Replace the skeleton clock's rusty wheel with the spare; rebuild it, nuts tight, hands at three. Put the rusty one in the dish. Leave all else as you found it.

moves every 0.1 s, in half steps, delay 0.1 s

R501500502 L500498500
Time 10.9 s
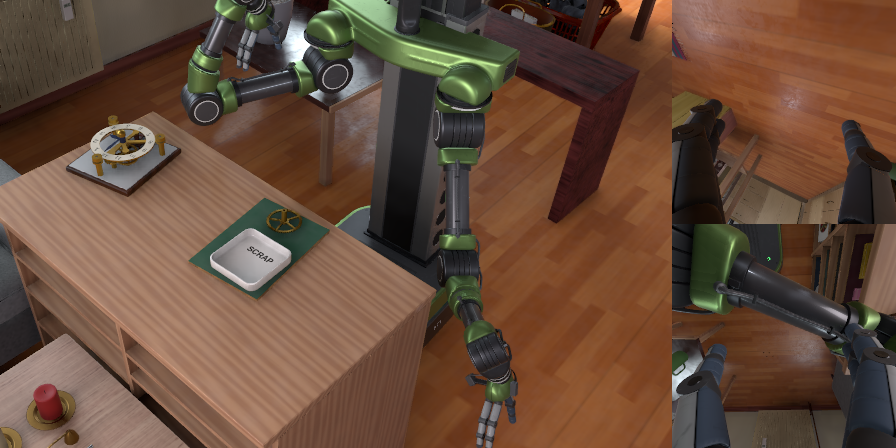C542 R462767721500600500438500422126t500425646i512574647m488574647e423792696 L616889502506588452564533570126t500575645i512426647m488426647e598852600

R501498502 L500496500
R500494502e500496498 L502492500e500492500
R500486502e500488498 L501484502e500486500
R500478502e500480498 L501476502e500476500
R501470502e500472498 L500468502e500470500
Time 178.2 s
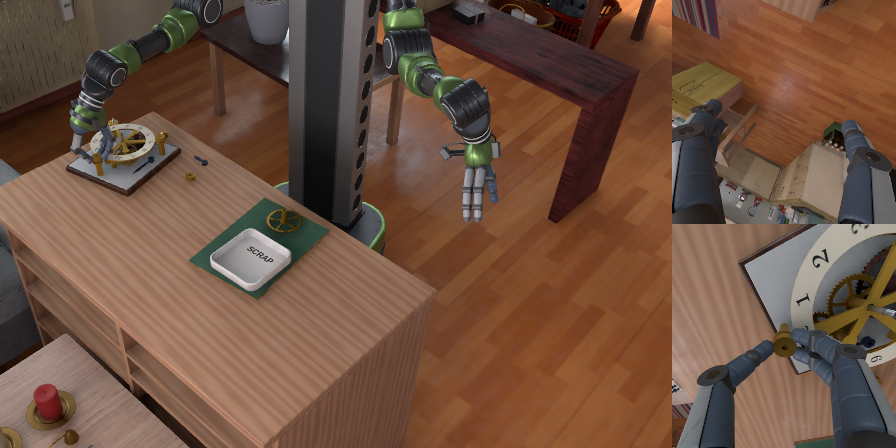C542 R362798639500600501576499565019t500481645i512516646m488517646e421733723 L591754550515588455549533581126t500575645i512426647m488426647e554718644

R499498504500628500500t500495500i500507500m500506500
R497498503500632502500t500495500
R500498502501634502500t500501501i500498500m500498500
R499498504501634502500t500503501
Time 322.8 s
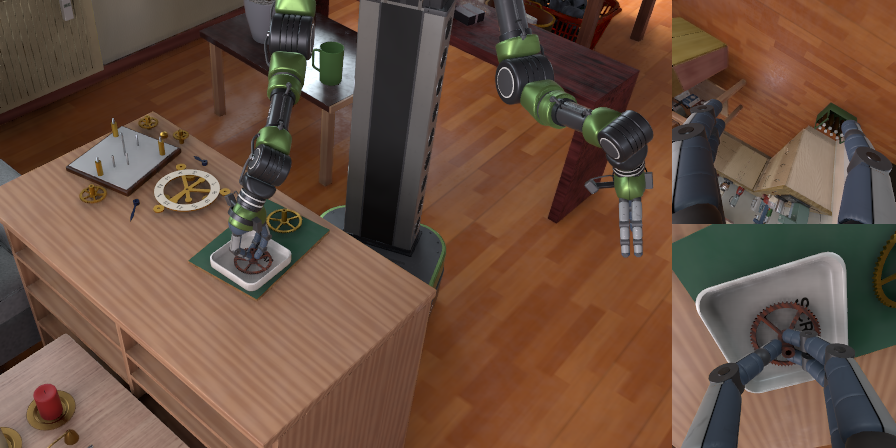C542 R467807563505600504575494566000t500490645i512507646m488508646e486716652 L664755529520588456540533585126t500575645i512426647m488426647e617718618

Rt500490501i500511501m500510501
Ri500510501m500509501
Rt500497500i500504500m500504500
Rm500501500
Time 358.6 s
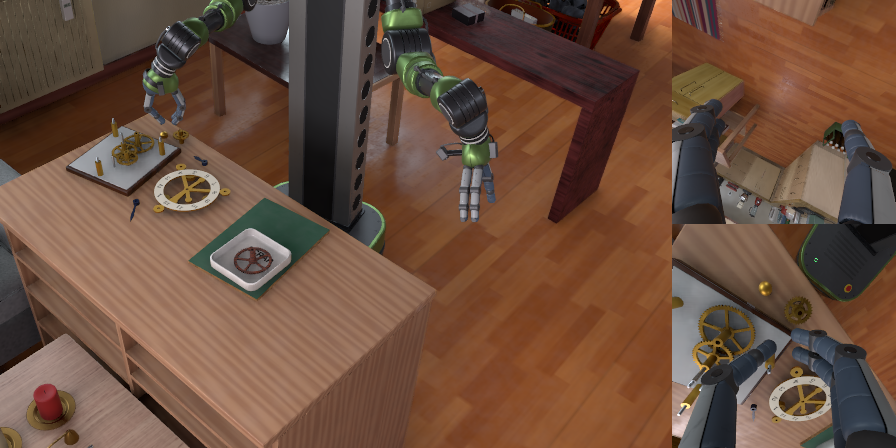C542 R404795679506600501598494519016t500483645i512516647m488516647e444740764 L589755550515588454549533580126t500575645i512426647m488426647e553718643

R516524518
hold
hold
hold
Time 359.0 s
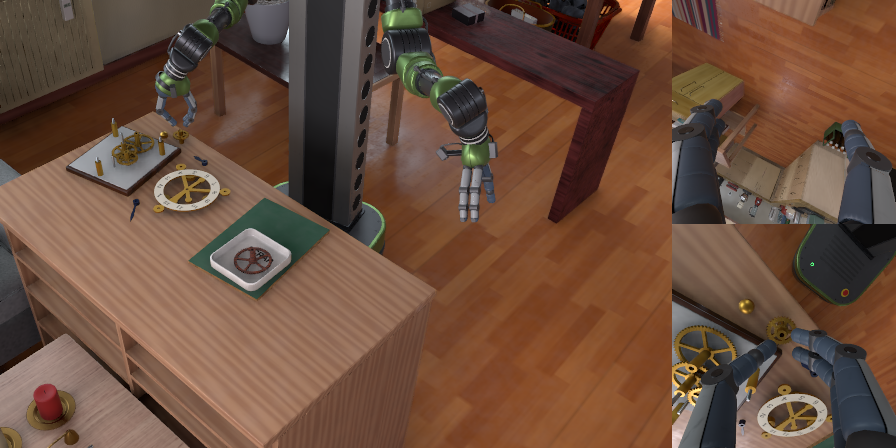C542 R408800684506600501598494519016t500483645i512516647m488516647e445740770 L589755550515588454549533580126t500575645i512426647m488426647e553718643

hold
R495510503
R491522502
R491532502
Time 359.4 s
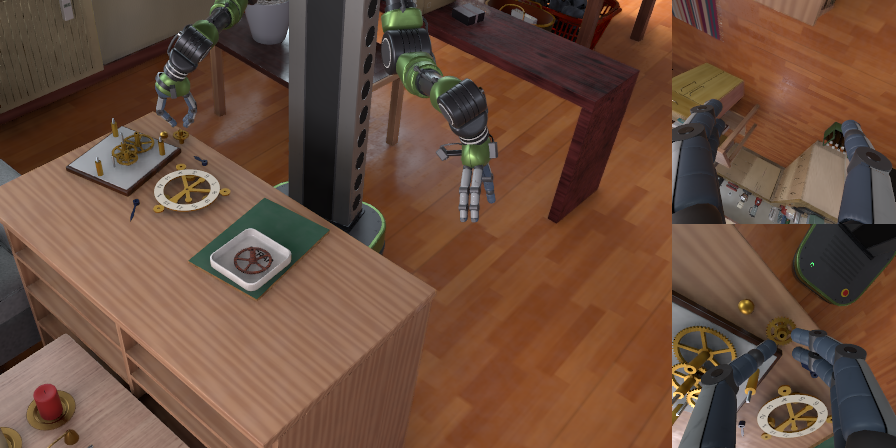C542 R408801684506600501598494519016t500483645i512516647m488516647e445740770 L589755550515588454549533580126t500575645i512426647m488426647e553718643

R493534503
R497530503
R499522504
hold
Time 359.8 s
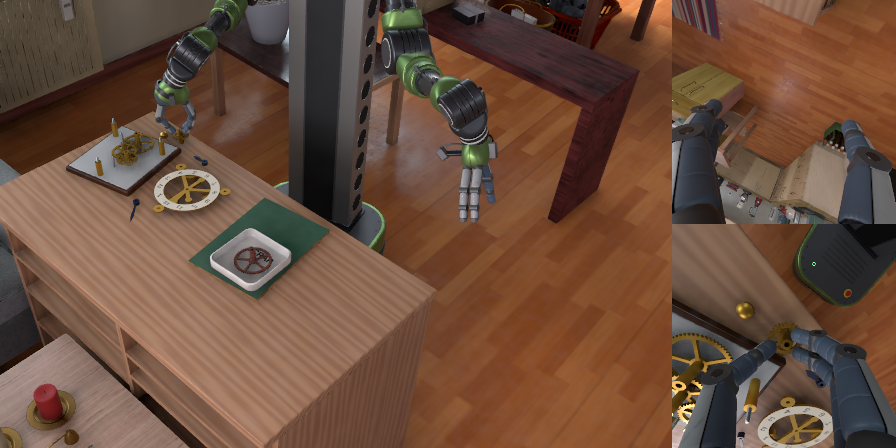C542 R407807684506600501598494519016t500483645i512516647m488516647e445740769 L589755550515588454549533580126t500575645i512426647m488426647e553718643

hold
hold
Rt500504500i500496500m500496500
Rt500505500i500495500m500495500
Rt500505500i500495500m500495500
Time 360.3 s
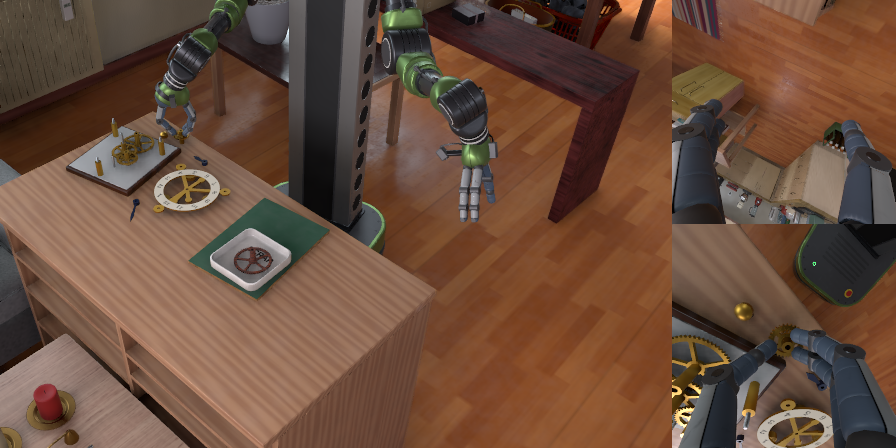C542 R407807684506600501598494519013t500485646i512515647m488514647e445740769 L589755550515588454549533580126t500575645i512426647m488426647e553718643

Rt500501499i500499499m500499499
Rt500504498i500498499m500497499
Rt500506498i500497499m500496499
Ri500496499m500496499
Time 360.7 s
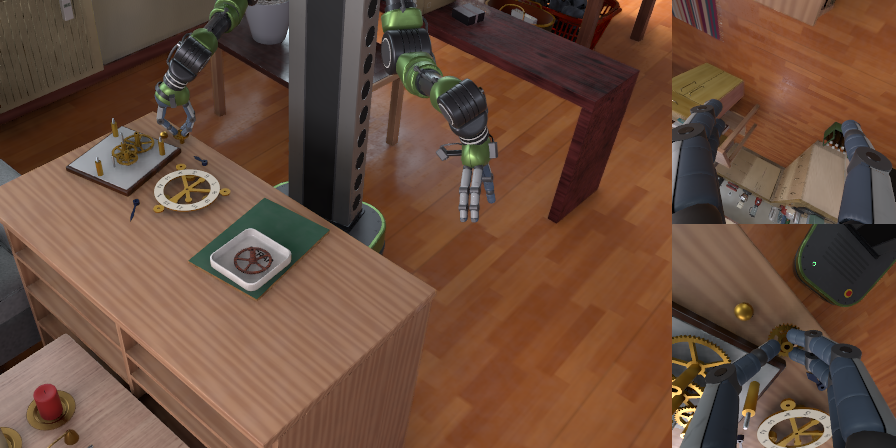C542 R407807684506600501598494519006t500488645i512512646m488512646e445740769 L589755550515588454549533580126t500575645i512426647m488426647e553718643

Rt500503499i500497499
R500500502t500501499i500498499m500498499
Rt500502499
hold
Ri500499500
hold
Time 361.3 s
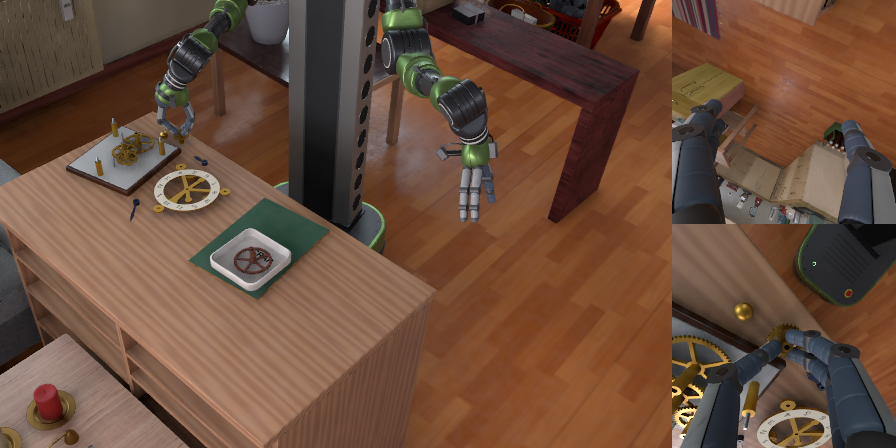C542 R407808684506600501598494519004t500489644i512510646m488510646e445740769 L589755550515588454549533580126t500575645i512426647m488426647e553718643

hold
R498480501
R494460499500504500500i500498499
R486440491500512502500
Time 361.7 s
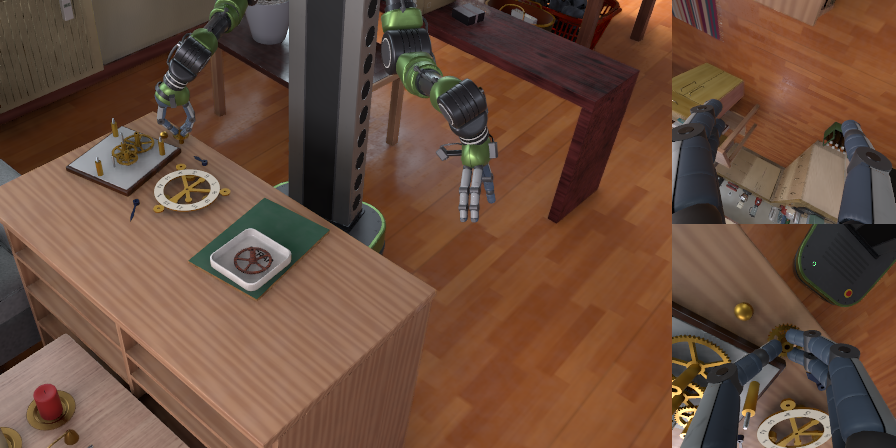C542 R407807684506600501598494519004t500489644i512511646m488510646e445740769 L589755550515588454549533580126t500575645i512426647m488426647e553718643

R474432480500522500500
R462432469500532500500t500503499m500497499
R454434461500538500500t500504499i500497499
R450440458500542500500m500496499
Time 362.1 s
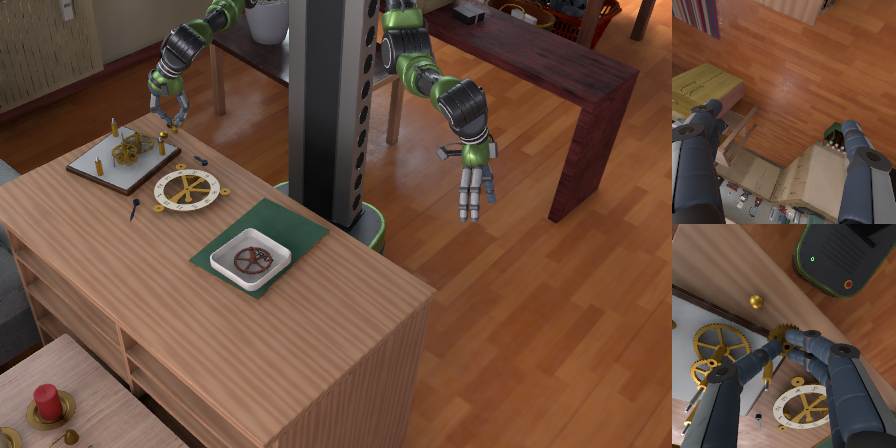C542 R403796680506600500600494508004t500490644i512510646m488510646e444740764 L589755550515588454549533580126t500575645i512426647m488426647e553718643

R450446458500544500500
R450458458500544500500t500502499i500498499m500498499
R450470460500544500500
R450480460500544500500
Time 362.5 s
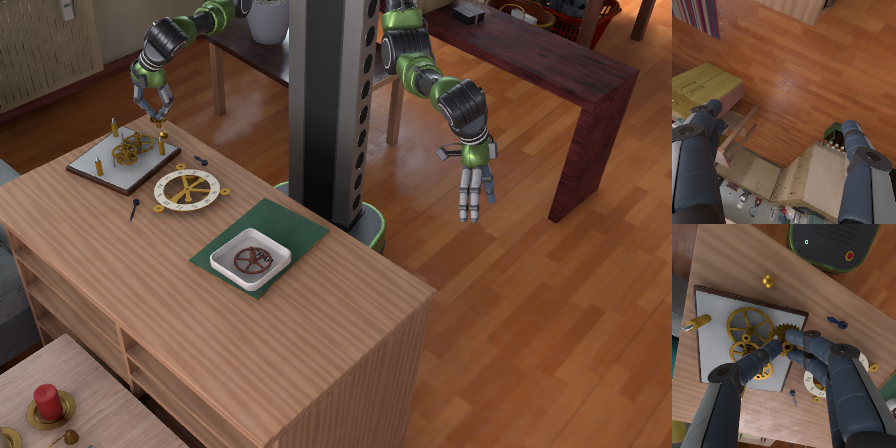C542 R395786672506600499598494481003t500490645i512510646m488510646e439741750 L589755550515588454549533580126t500575645i512426647m488426647e553718643

R450484460502544500500i500498500
R450484458502542500500
R450486458500542500500
R450490458500544502500
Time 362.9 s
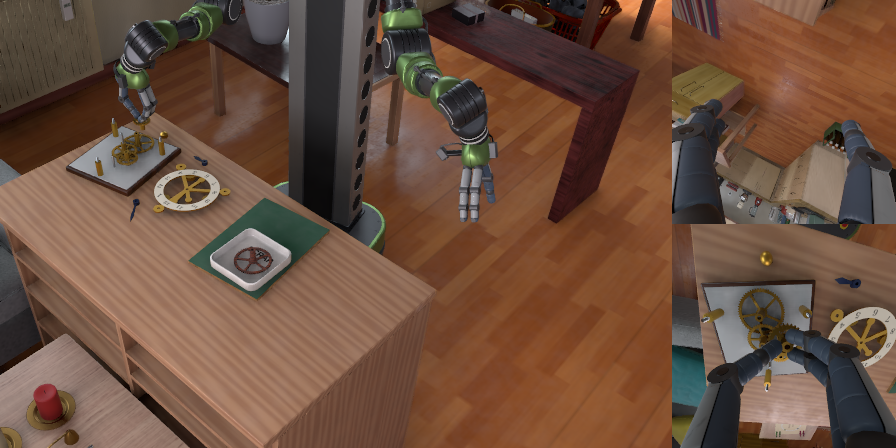C542 R386783664505600498589494455003t500490644i512510646m488510646e433739736 L589755550515588454549533580126t500575645i512426647m488426647e553718644

R450494458500544502500
R450504458500544500500
R452514460500542500500
R455526463500538500500
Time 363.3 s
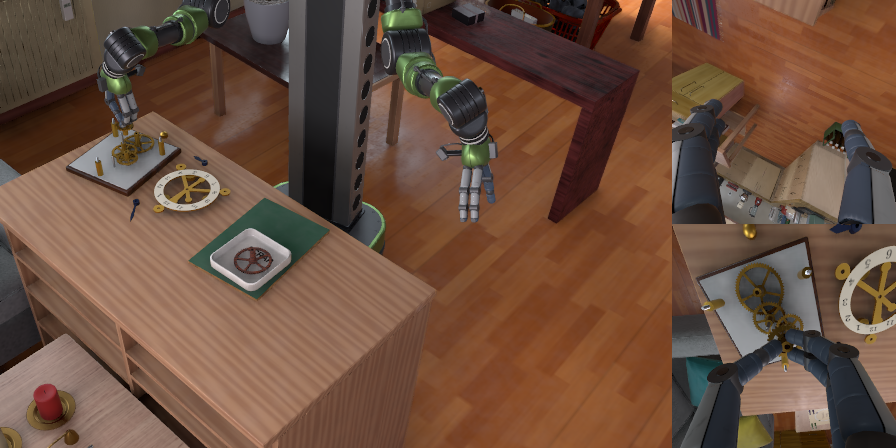C542 R377782656504600497574495433003t500490644i512510646m488510646e425734724 L589755550515588454549533580126t500575645i512426647m488426647e553718644

R462534469500534502500t500503499i500497499m500497499
R472540479498524501500t500504499
R484538490498514500500i500496498m500496499
R494526499
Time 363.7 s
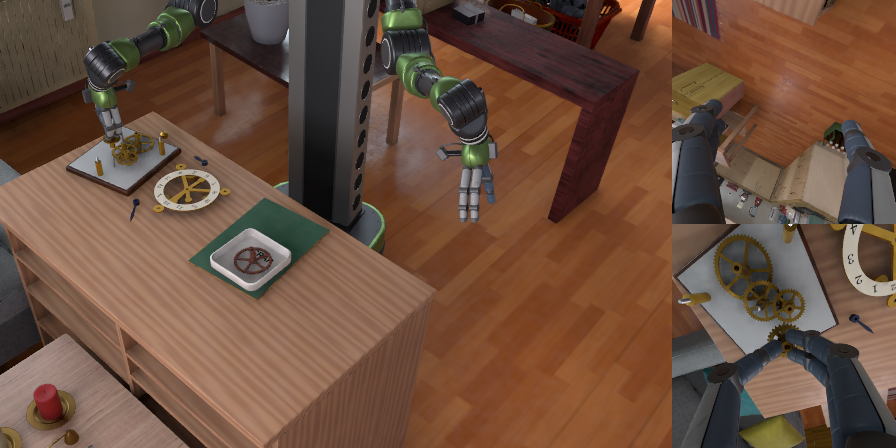C542 R370787650503600496559495419003t500490644i512510646m488510646e419729714 L589755550515588454549533580126t500575645i512426647m488426647e553718644

Rt500504498
R500502502t500503499i500498499m500498499
hold
hold
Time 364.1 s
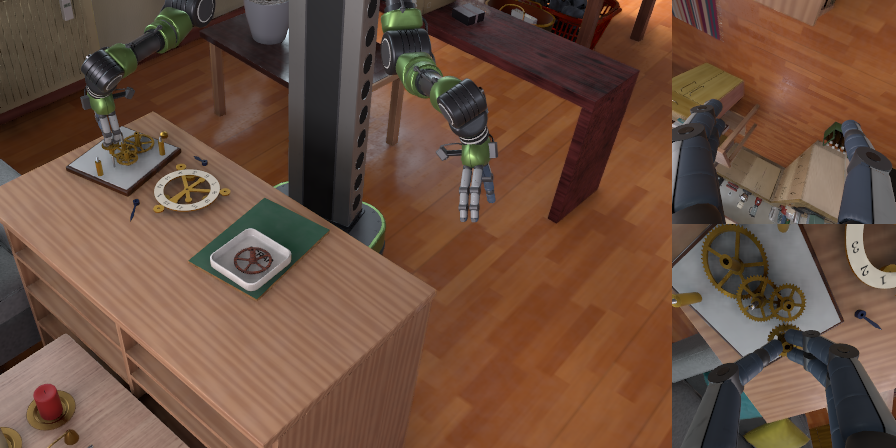C542 R369791649503600496555494417003t500490645i512510646m488510646e418728713 L589755550515588454549533580126t500575645i512426647m488426647e553718644

hold
R499504504499500498500
R497508503497500495500
R497512503497500495500
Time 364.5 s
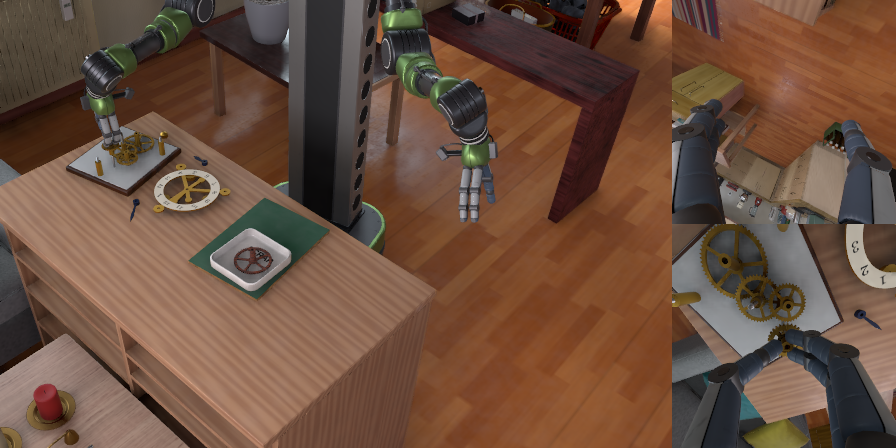C542 R369792649504600495556494417003t500490645i512510646m488510646e418728713 L589755550515588454549533580126t500575645i512426647m488426647e553718644

R498510501
R500510502
R500510502
R501510502
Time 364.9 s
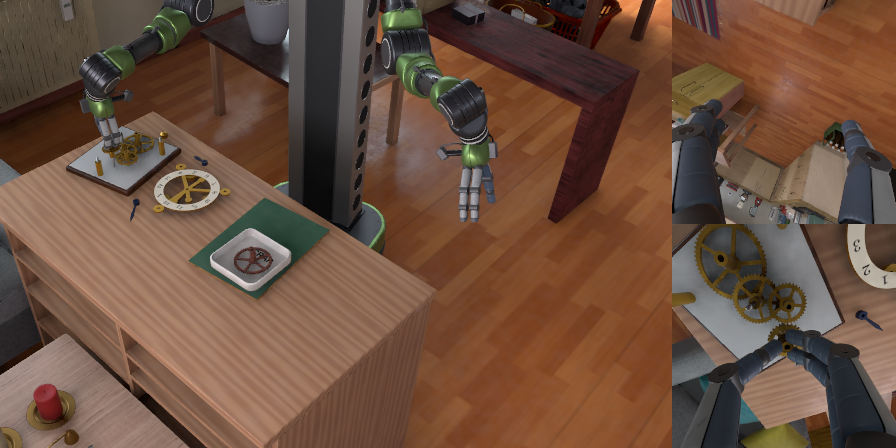C542 R369794649506600494555492417003t500490645i512510646m488510646e417727713 L589755550515588454549533580126t500575645i512426647m488426647e553718644

R501508502
hold
R499502504
hold
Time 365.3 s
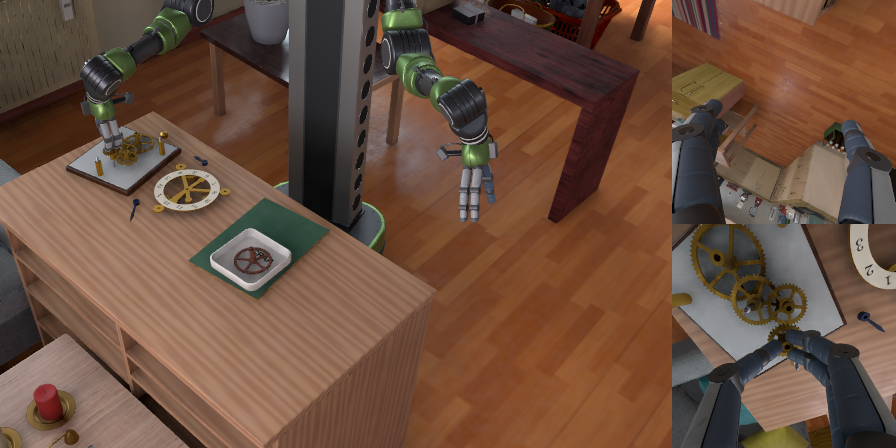C542 R369796649506600494555492417003t500490645i512510646m488510646e417727713 L589755550515588454549533580126t500575645i512426647m488426647e553718644

hold
hold
R500510502
R500520502
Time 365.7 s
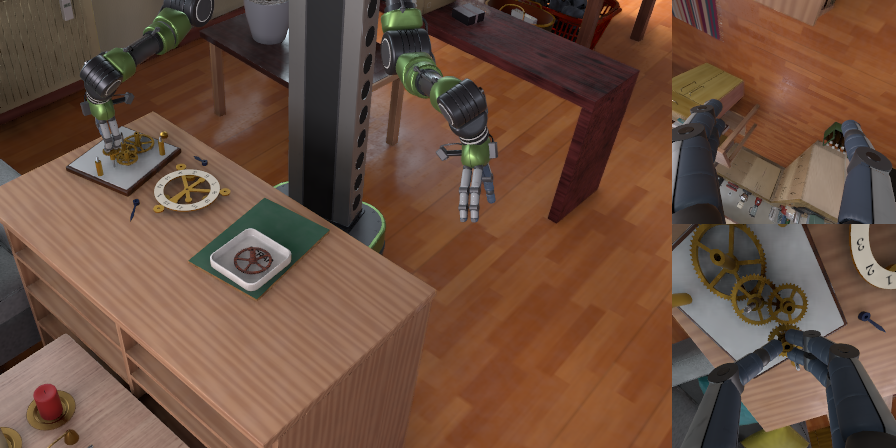C542 R369796649506600494555492417003t500490645i512510646m488510646e417727713 L589755550515588454549533580126t500575645i512426647m488426647e553718644

R500528502
R499528504
R499524504498500500500
R499518504t500502499i500498500m500498500
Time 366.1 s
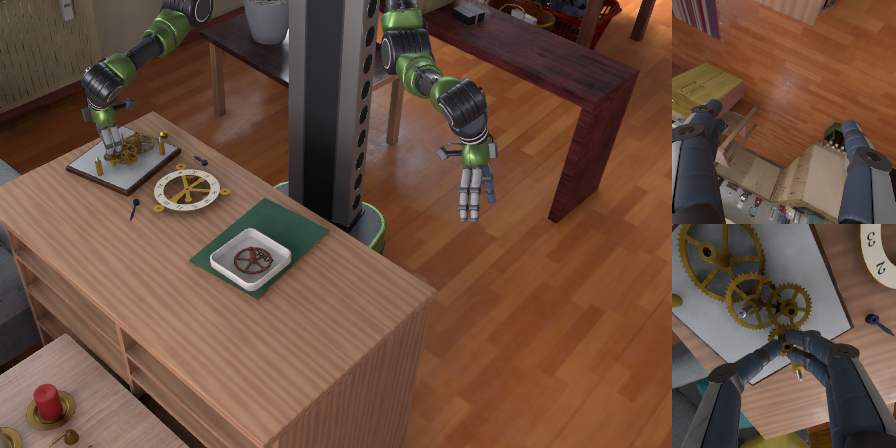C542 R369800649506600494555492417003t500490645i512510646m488510646e417727712 L589755550515588454549533580126t500575645i512426647m488426647e553718644

Rt500501500i500499500m500499500
R500502502t500499500i500501500m500501500
R500500502t500497500i500502499m500502499
Rt500496500i500503500m500504500
